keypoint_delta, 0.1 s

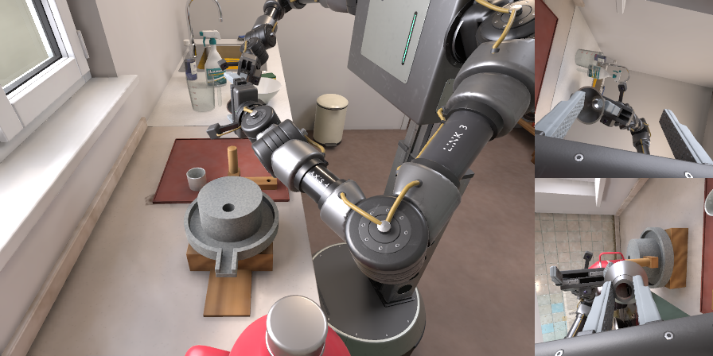R -82 379 864, -20 26 -94, -19 93 30, 24. L -87 331 739, -41 8 91, -1 -100 8, 95. Base. Camera 659, 0 62 79, 100 0 0

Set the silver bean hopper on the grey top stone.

R495492495495490504508447484 L506508519502481493500481511
